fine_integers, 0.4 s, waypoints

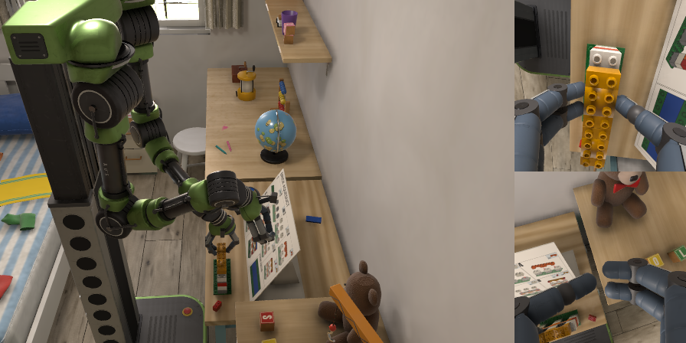R 454 -284 413, 50 -18 -85, -23 -97 7, 6, tips 0 -12 129, 12 11 130, -12 11 131. L 318 -44 110, -5 1 -100, 100 0 -5, 28, tips 0 23 144, 12 -22 146, -12 -23 146. Base. Camera 320 -1161 1305, 8 79 -61, 100 -9 2
45447,-28411,41266,28884,-3067,8053,592,0,-1213,12948,1152,1065,13023,-1152,1112,13070,31819,-4367,11019,-21914,-21955,407,2786,0,2263,14442,1151,-2214,14601,-1151,-2251,14609,0,0,0

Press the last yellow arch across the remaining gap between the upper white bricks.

45529,-28453,41256,28879,-3062,8042,625,0,-1205,12982,1152,1117,13060,-1152,1137,13085,31887,-4320,10862,-21895,-21936,431,4090,0,2951,14445,1151,-2923,14606,-1152,-2960,14611,11,6,-2
